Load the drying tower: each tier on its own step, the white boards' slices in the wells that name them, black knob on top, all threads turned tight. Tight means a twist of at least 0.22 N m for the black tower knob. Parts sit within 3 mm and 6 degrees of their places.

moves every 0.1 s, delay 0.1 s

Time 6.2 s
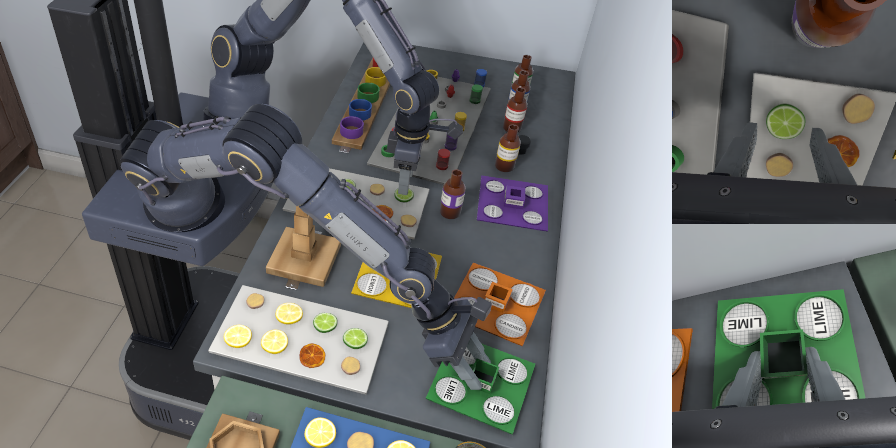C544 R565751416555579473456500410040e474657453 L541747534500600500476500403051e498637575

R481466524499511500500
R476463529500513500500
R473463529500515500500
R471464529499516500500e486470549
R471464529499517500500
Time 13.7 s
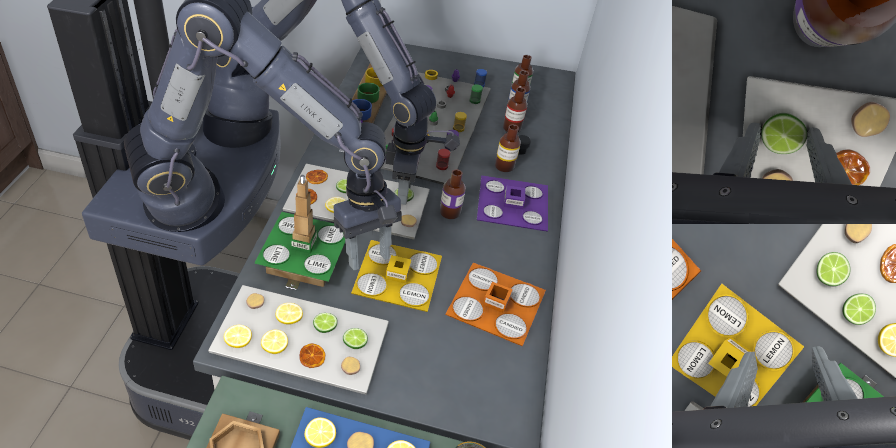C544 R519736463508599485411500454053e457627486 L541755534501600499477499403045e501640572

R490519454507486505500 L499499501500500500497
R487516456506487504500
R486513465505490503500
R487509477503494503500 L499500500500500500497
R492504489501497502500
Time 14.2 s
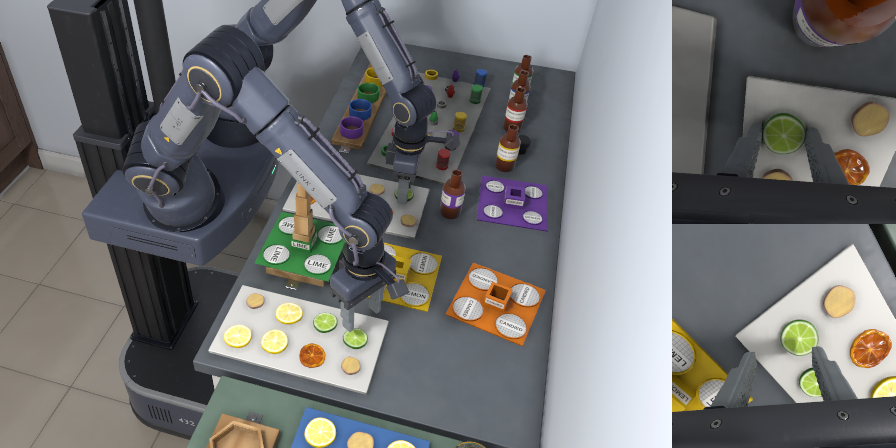C544 R514746440501600499425500434053e461636467 L541755534500600500476500403042e501640572

R497501497 L499498501
L497491500
R499499501 L493483496
L483479487
L473478479500500500497
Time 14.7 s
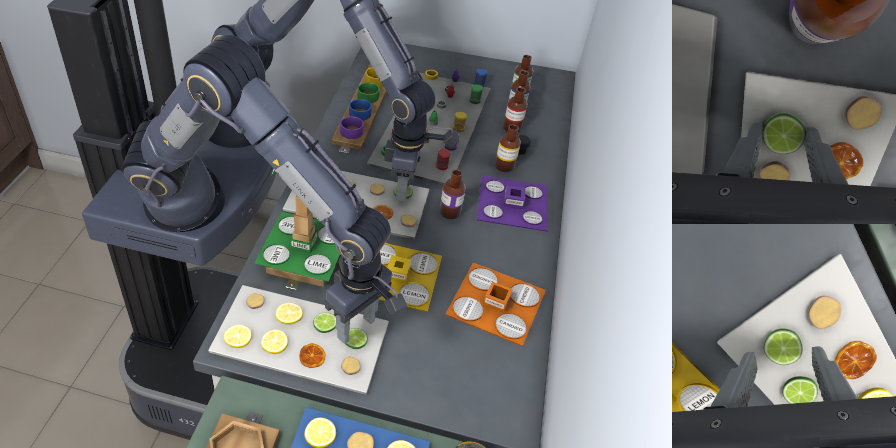C544 R513748437500600500427499432053e461637465 L540751533500600499477500403041e499638573

L468479472
L467481468
L468485466
L468488465
L468491465
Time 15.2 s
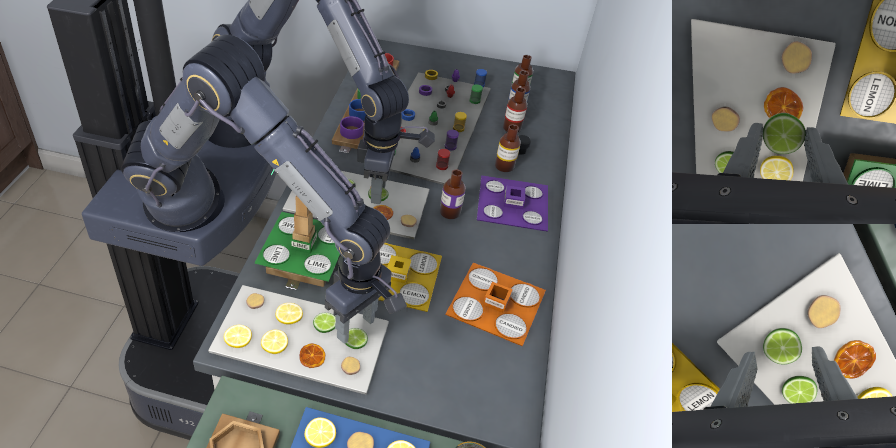C544 R512748437499600500427499432053e461637465 L524741517501600500477500403041e488633568

L467493464
L465496466
L466498469
L473503478
L482506487
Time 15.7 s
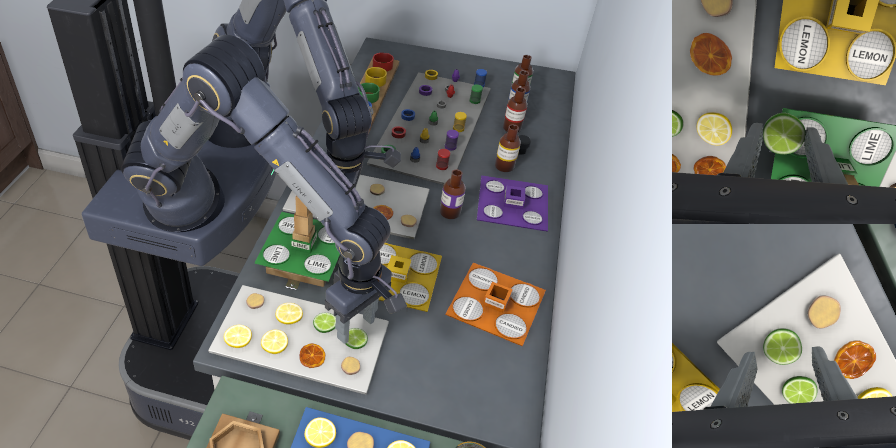C544 R512748437500600500427499432053e461637465 L506738498501600500477500403040e480634557

L490504495
hold
hold
hold
hold
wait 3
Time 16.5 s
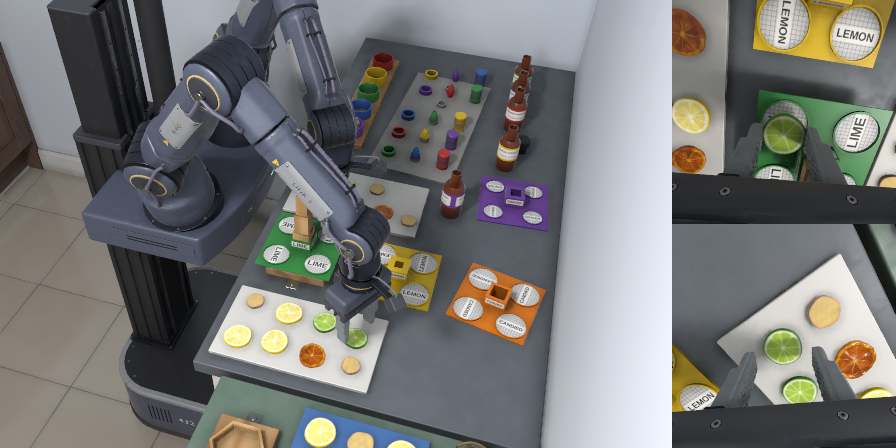C544 R512748437500600500427499432053e461637465 L501740495501600500477500403040e478635554

R500507502 L499506501
R500516502500500499497 L499513500
R500518501 L500514500
R499513500 L499510501
R499506501 L499505502500501500500
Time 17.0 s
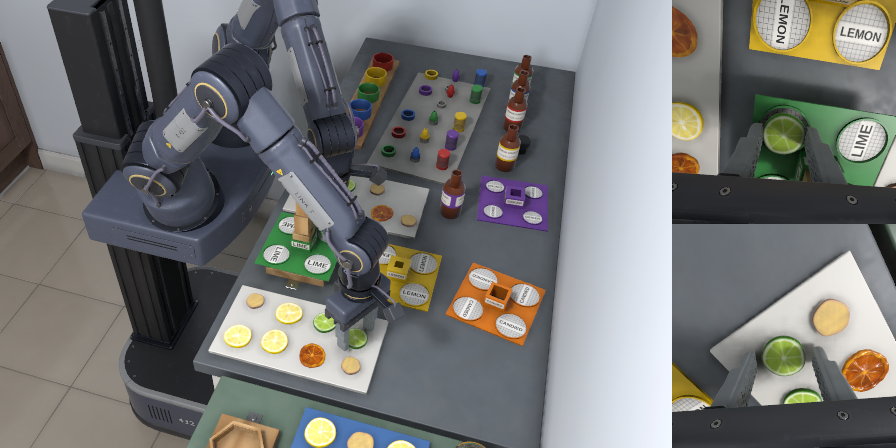C544 R513754437500600500427500432053e464639464 L501745494500600500477500403040e479637552

hold
R500499501500500500497 L500499501500500500500
L499499501500500500509
R499499501500500500497
hold
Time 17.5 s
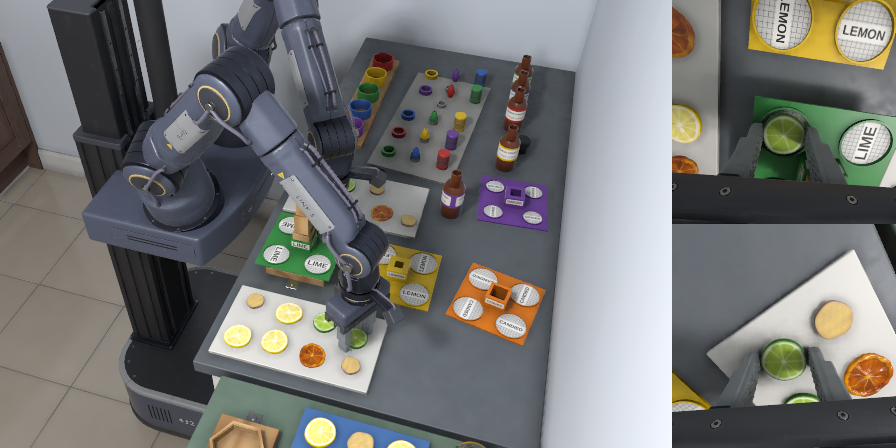C544 R513755437500600500427500432044e465640464 L501746494500600500476500403040e479637551

R499499501500500500497
R500499501
R500499501500500500497
hold
hold
R499497502500500500497 L500498501
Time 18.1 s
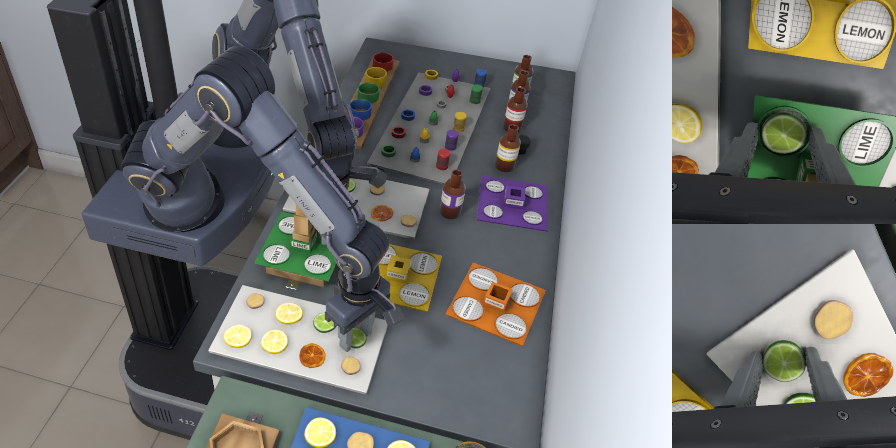C544 R513755437500600500427500432041e465640463 L501746494500600500476500403049e479637551

R498491504500499500500 L500493503
R496484507500498500500 L501487508
R491478517499496500500 L504487522500501500500
R486475528499494500500 L507490536500502500500
R484476536500493500500 L509494545500503500500
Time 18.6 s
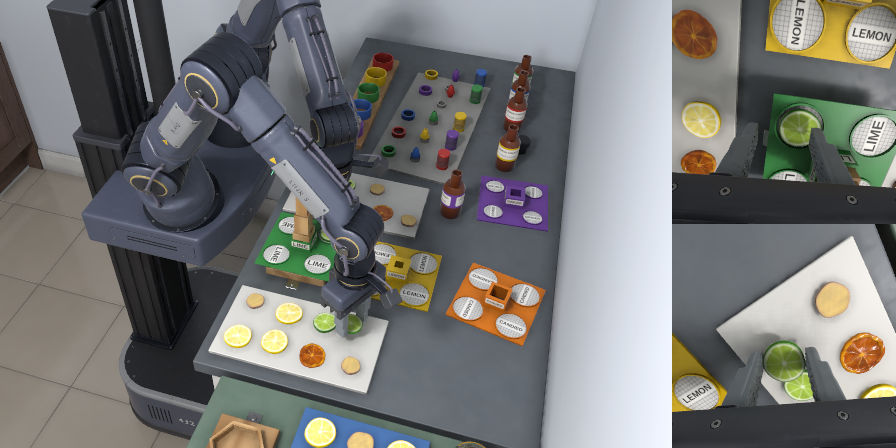C544 R510748442500600500430500428041e460636466 L503742501500600500475500403049e479634556

R482478539500492500500 L509497550500503500500
R482483540500492500500 L508501551500503500500
R481486541501492500500 L508504552500504500500
R481491542501492500500 L507508551500504500500
R482497539500493500500 L506512546
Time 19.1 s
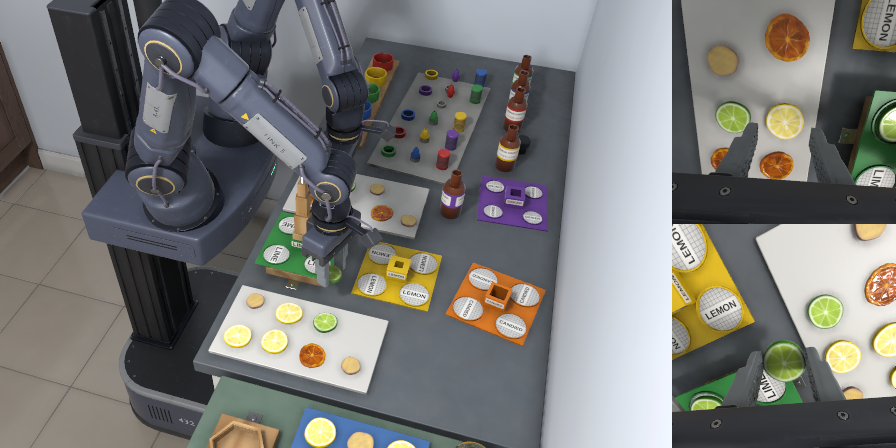C544 R501739463501600500441500419041e446626473 L507742527500600499469499405049e481627574

R485503530500495500500 L505514536501502500500
R490506519500497500500 L503512523
R494504510 L501507511
L500502504
hold
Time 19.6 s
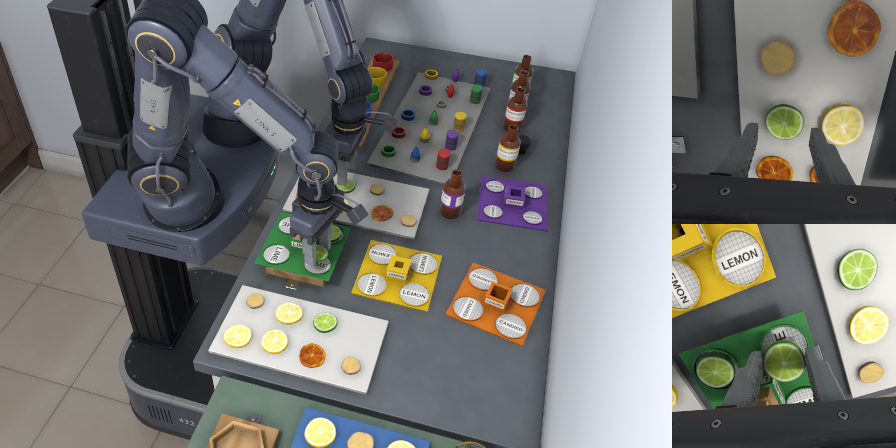C544 R495740475501600500447500415041e441624476 L510748541500600500466500406049e484627581

hold
R501506500500499501500 L499508499
R501512499 L499517499
R501513499 L500518500
R499510500 L499513500
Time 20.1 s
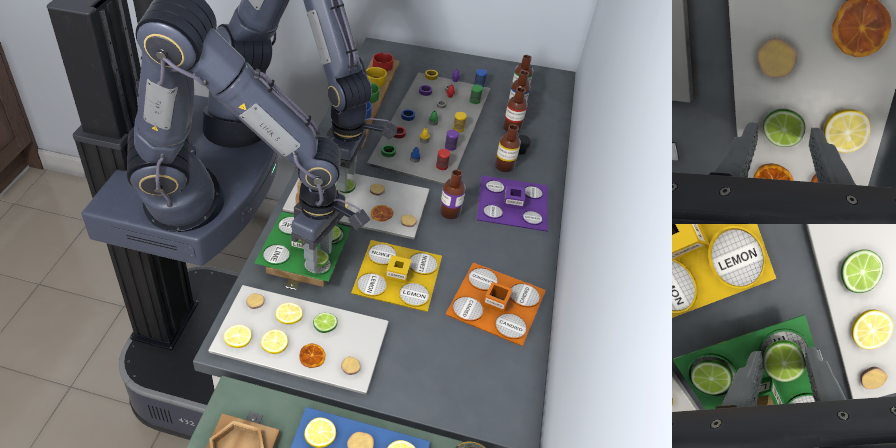C544 R496744474500600500448500415041e444625476 L510752541500600500466500406049e486628578

R499505501 L499507500
L499502501
hold
R499499501500500500509 L499499500499500499497
hold
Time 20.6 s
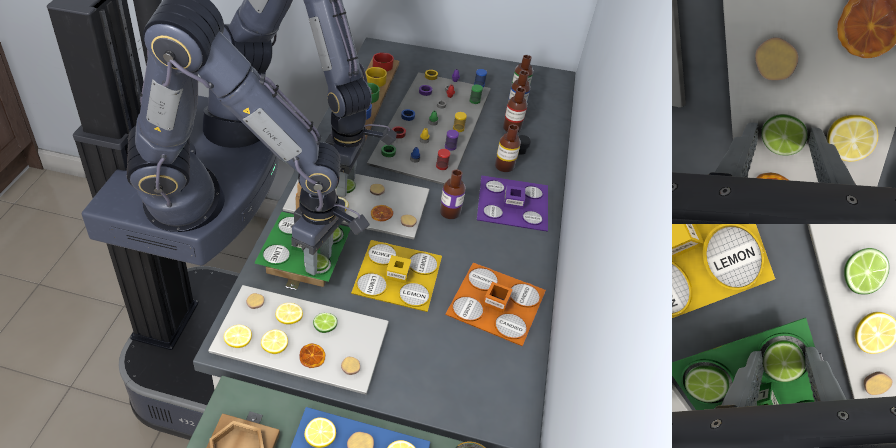C544 R496746474500600500448500415041e447626476 L510755541500600500466500406049e487630575

L499499501500500500500
hold
hold
L499500500500500500497
hold
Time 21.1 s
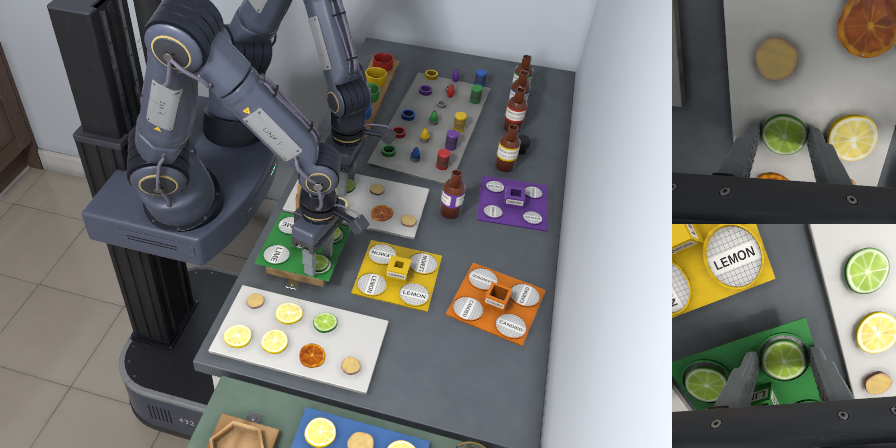C544 R495746474500600500448500415050e447626476 L510755541500600500466500406044e487630576

L499500500500500500497
hold
hold
R500498500 L499498500500500500497
R500493499 L496491499
R501488497500499499500 L491482495
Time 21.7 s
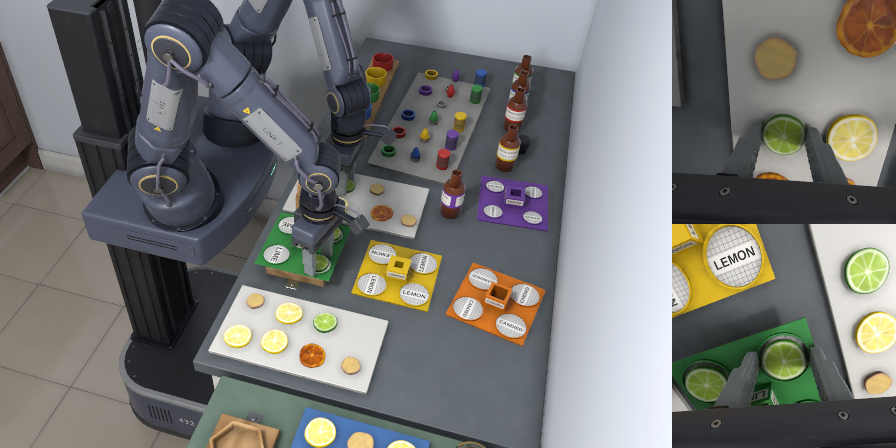C544 R496746474500600500448500415050e447626476 L509755540500600500466500406042e487630575

R503487487500495499500 L479478486
R505490474500492500500 L469478476500500500497
R503496463500489500500 L466481468
R500501458500487500500 L466484463
R500508458500487500500 L468488459
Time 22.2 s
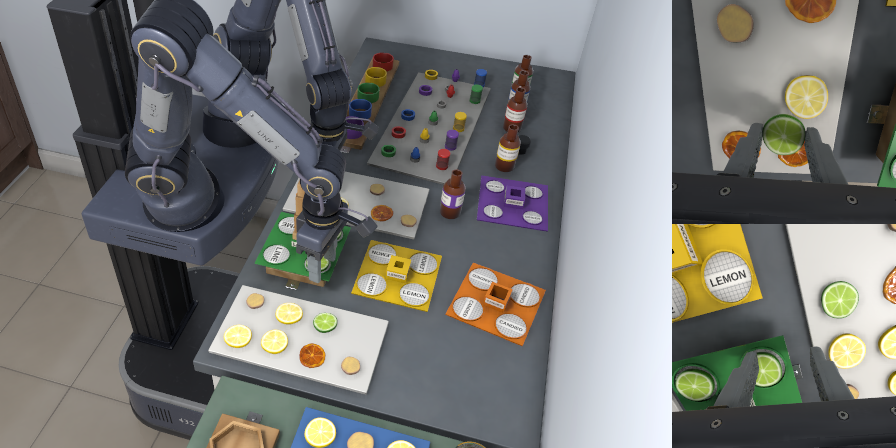C544 R497741464500600500458500409050e443626472 L498745531500600500466500406041e477625576

R502514462500488500500 L471490456
R504515473499490500500 L475492455
R504512485499494500500 L479494457
R502506494 L485498466
R500501499 L491502478
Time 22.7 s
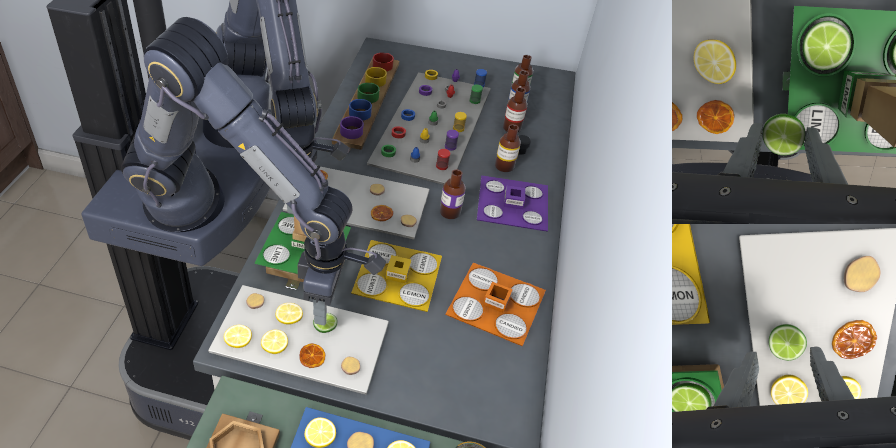C544 R499747446500600500476500403050e449631465 L483740507500600500466501406041e470628563

L495502489
hold
hold
hold
hold
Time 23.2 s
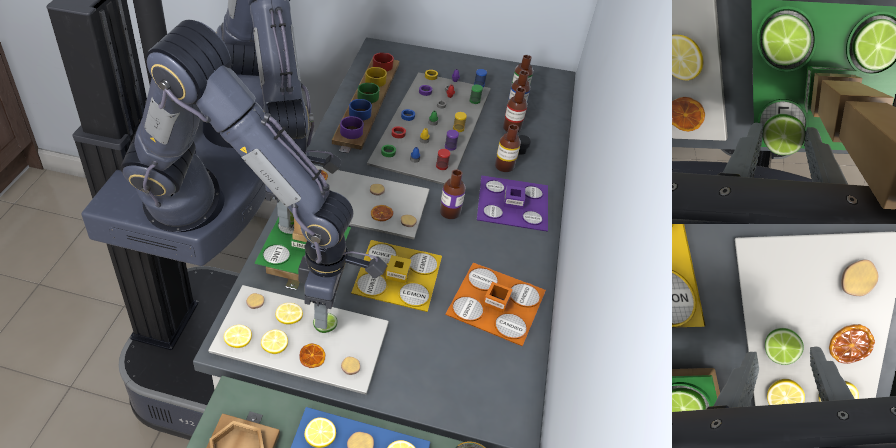C544 R499748446500600500476500403050e450631465 L481741500500600500466500406041e469630558

R500507501
R500515501 L500500501
R500517501 L501506501
R499513501500500499497 L501511502
R499507501 L500512502
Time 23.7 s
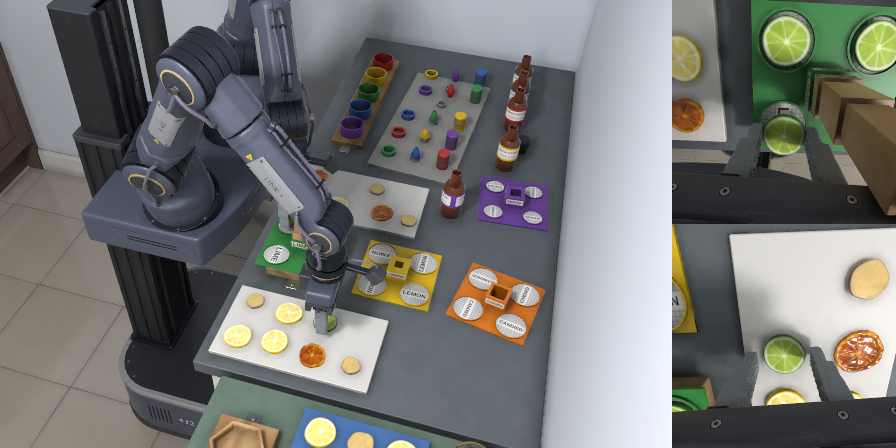C544 R499753446500600500476500403050e453633464 L481742500500600500466500406041e469630557

L499510501499501500509
L500505501
L500501502500500500500
R500499501500500500497
hold
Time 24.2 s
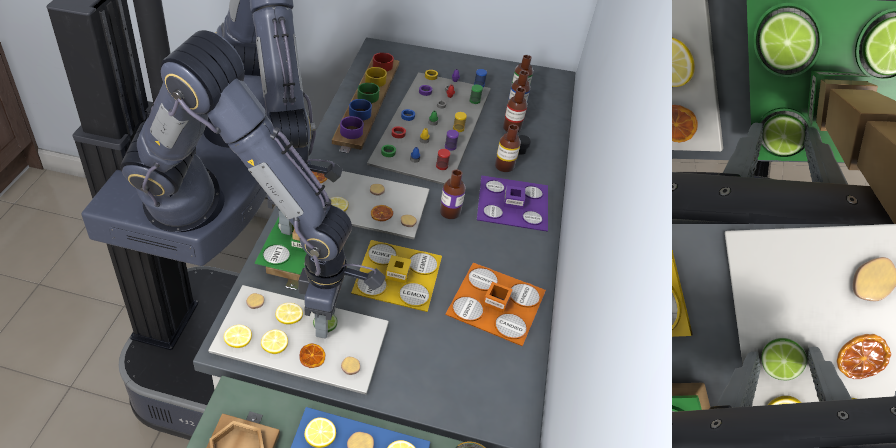C544 R499755446501600500476500403047e454634463 L481746501500600500466500406046e470632555

R499499501500500500497
L499498501
L499493504500500499500
R500499501500500500497 L501488509499500498500
L510487519498501496500
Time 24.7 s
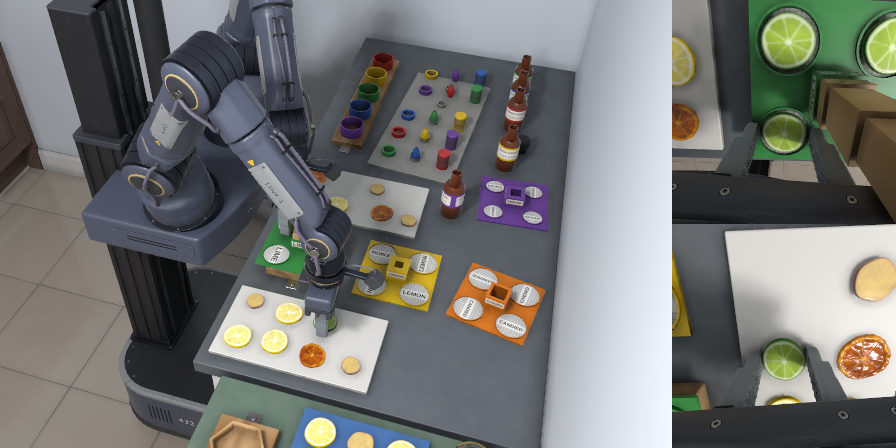C544 R499755445500600500476500403042e454634463 L481745501501600500466500406050e469631556

L520490527497502493500
R499499501 L533493525497502491500
L543495517496502490500
R499499500499500500497 L549496506496503488500
R499497501 L548497498496503488500
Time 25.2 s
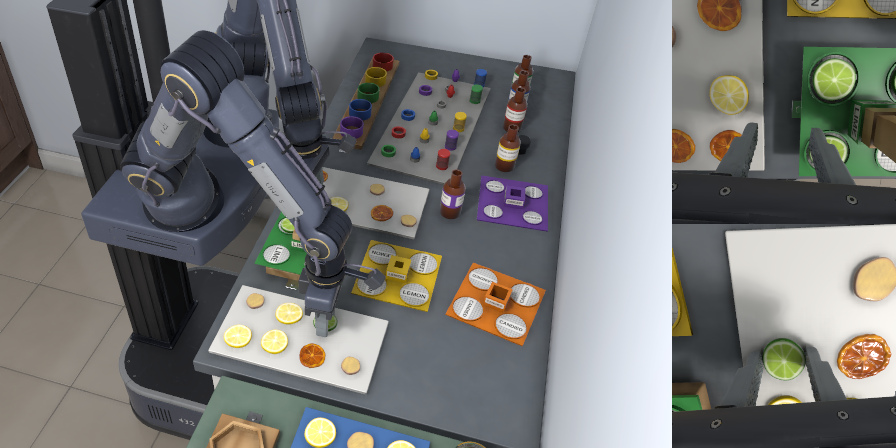C544 R499755446500600500476501403041e454634463 L495740511513599494463499407050e469626567

R496489503500500500500 L548498492495503487500
R490479505 L548498489494503487500
R478472511 L547498485494503487500
R466472519 L546498482494503487504
R460476526 L545498480494503488500
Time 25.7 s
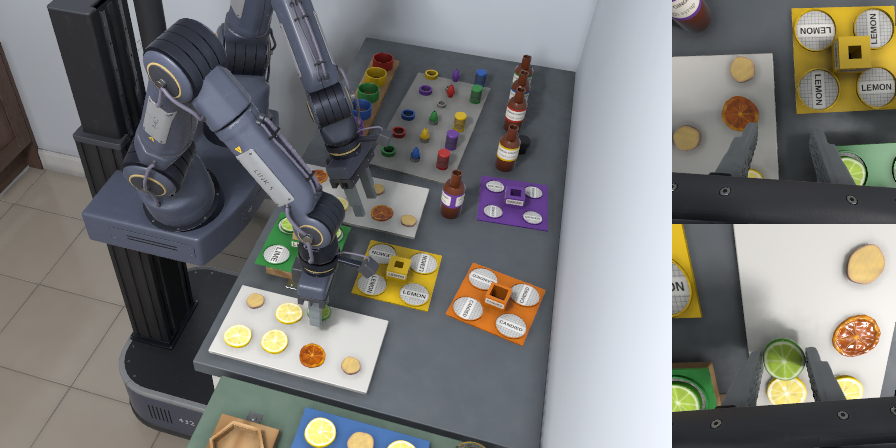C544 R494748448500600500476500403041e446630466 L522739506535592484458500409050e471629562

R459482531 L544498478494503488500
R461488536 L544499476495502489500
R466492541 L542499474495502490500
R479496544 L542499472496502493500
R491499545 L541500469497501495500
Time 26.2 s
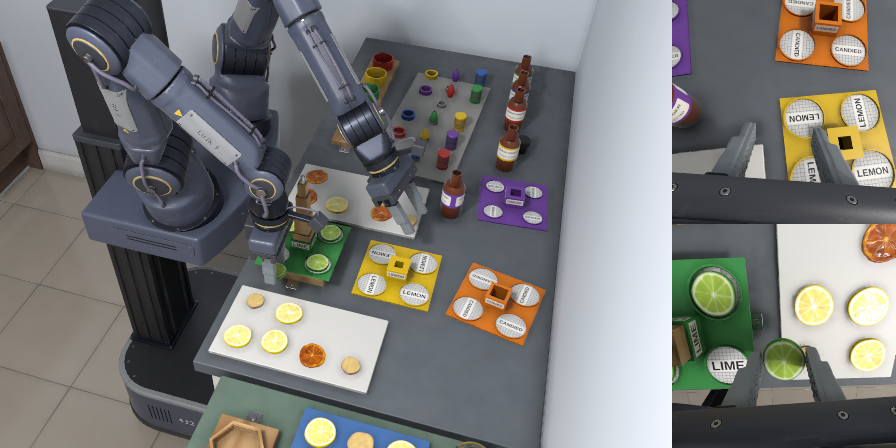C544 R474739465501600500476500403041e420623471 L546739493551582473453500412054e476637550

R504502535 L541501467
R510504523 L538501465
R508503512 L535501462
R502501505 L530502461
L520505469
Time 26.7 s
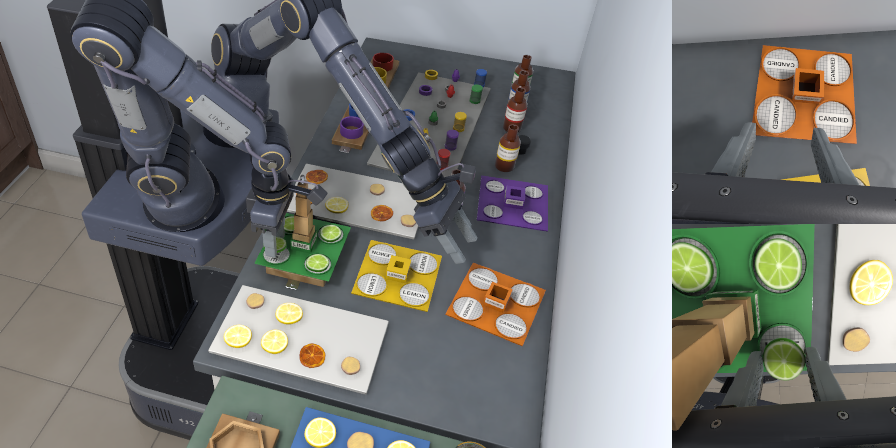C544 R475740480500600500476500403041e423623473 L568740474554579471453500412054e492652543

L512507477
L505504488
hold
L499499501
hold
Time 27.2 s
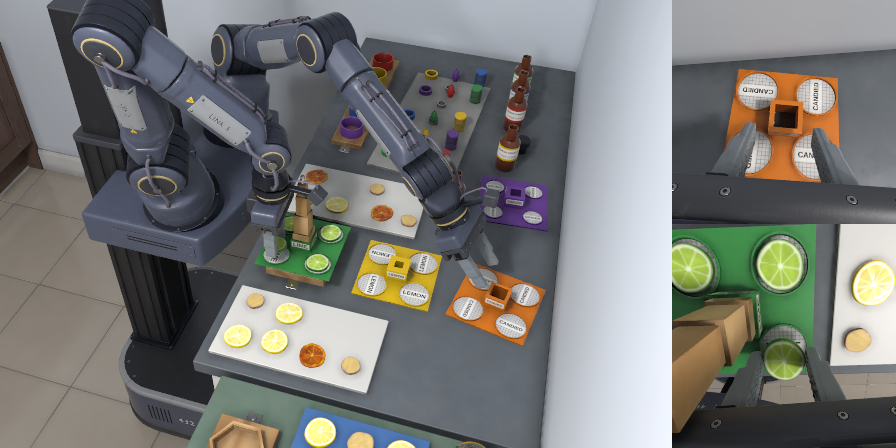C544 R475740480500600500476500403041e423623473 L574742464554579471453500412054e497664538

L500501500
L502508498500501500500
R500500501 L504516496
R500506501 L508520495
R500511501 L510520495499500500497
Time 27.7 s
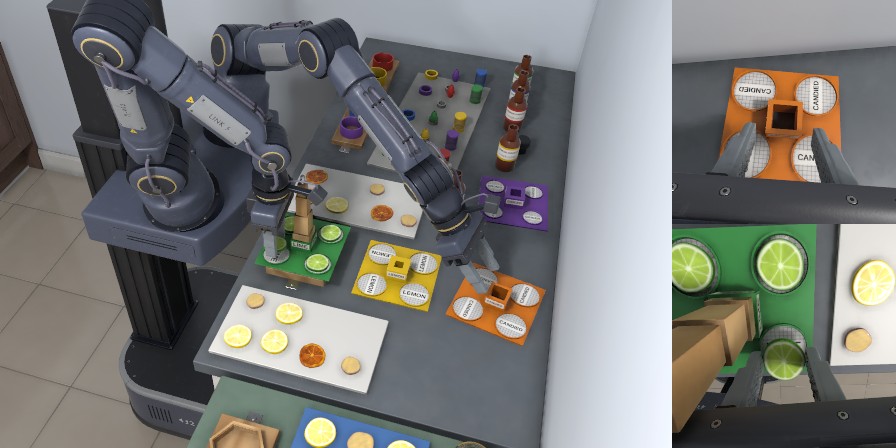C544 R475740480500600500476500403041e423623473 L575746463554579471452500412054e499668536

R500512501 L509517496
R500510501 L507511497
L503505499
R499501501 L500501501500500500497
hold
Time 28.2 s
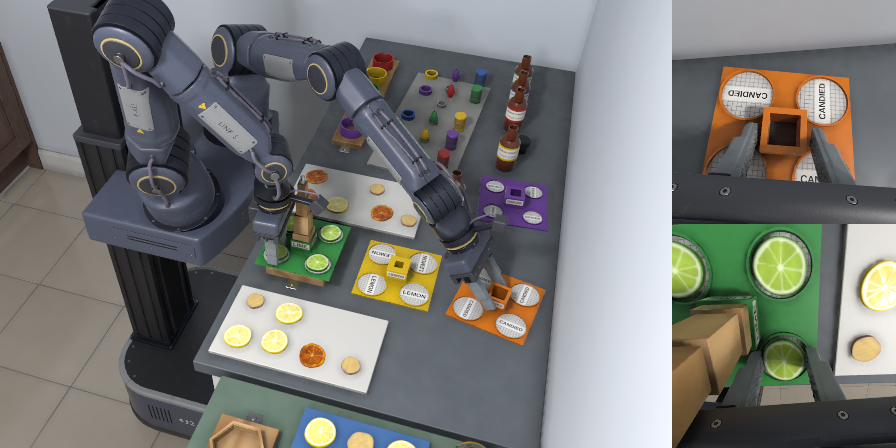C544 R475746480500600500476500403041e430623473 L580754460554579470452500412051e502677535

R499499501500500500509 L499499501500500500497
hold
L499499501500500500497
hold
L500499501500500500497
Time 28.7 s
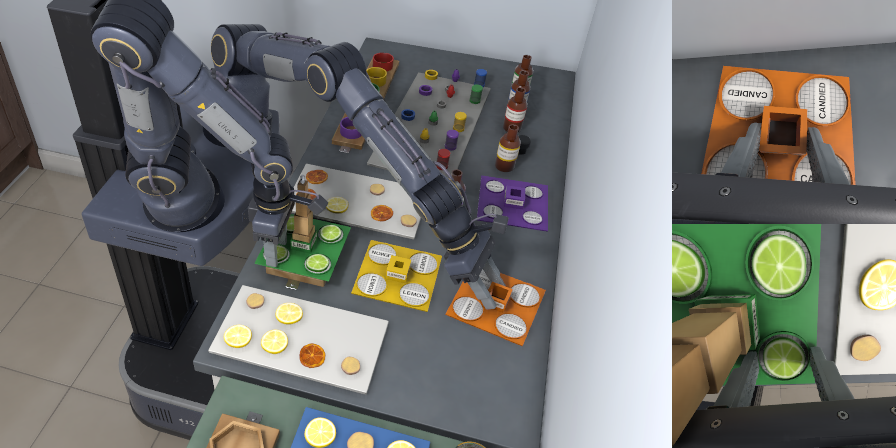C544 R475746480500600500476500403050e430623473 L579754460554579470452500412043e502678534

hold
L499499502500500500497
hold
R499498501 L499497501
R498493500 L497488501500502499500
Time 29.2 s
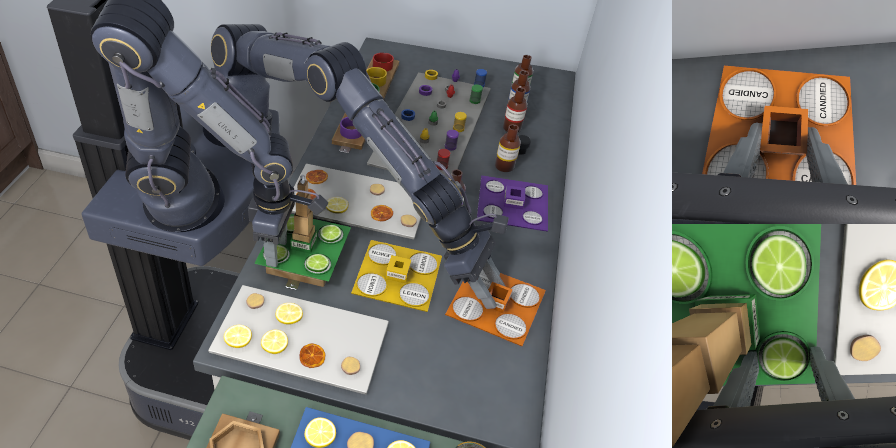C544 R475746480500600500476500403050e430623473 L579754460554579470452500412040e502678534

R496487496499501500500 L493478503499504499500
R492486483499502500500 L481468507499508500500
R491490468500504500500 L471462509500512500500
R499495457500506500500 L465459510500515500500
R509498454500506500505 L464463512500516500500
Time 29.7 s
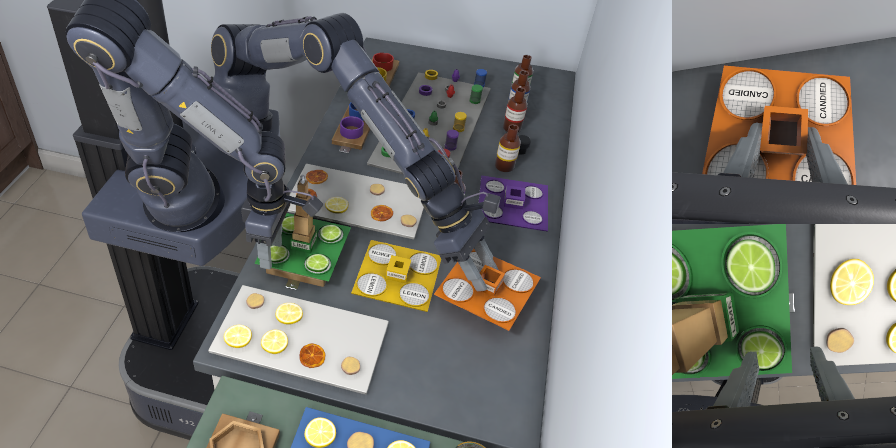C544 R473741472500600500473500404050e421623472 L572742462551578464442500419040e500662541

R518500453500507500500 L464462512500517500500
R522502455499507500500 L463464512500517500500
R525504455499507500500 L463464512500518500500
R525505458499507500500 L464466512501519501500
R526507459499507500500 L464467511500519501500
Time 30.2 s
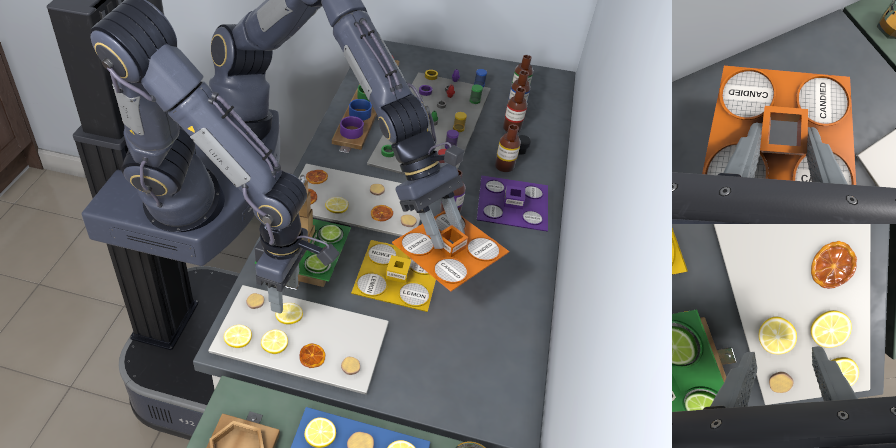C544 R482741447500600500461500408055e433625468 L553722468537578450419500441040e497642560

R525510461499506500500 L464468511500518500500
R519512469500504499500 L463470512500518500500
R511511481500503499500 L462471512500519500500
R505506492 L461471513500519500500
L460473513500518501500
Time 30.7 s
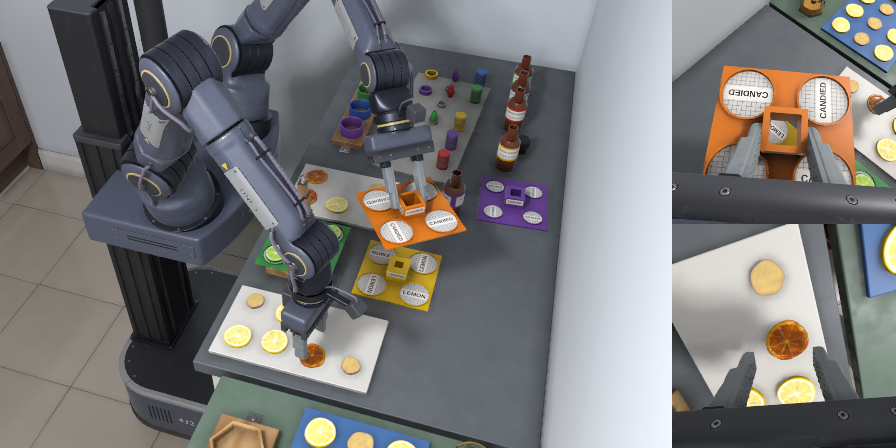C544 R493747428500600501452500412055e448633460 L533706474518578441404501472040e497635580

R500499501 L457474513500519501500
L456477513500519500500
L453481514500518500500
L450485516500517501500
L451494516500515501500
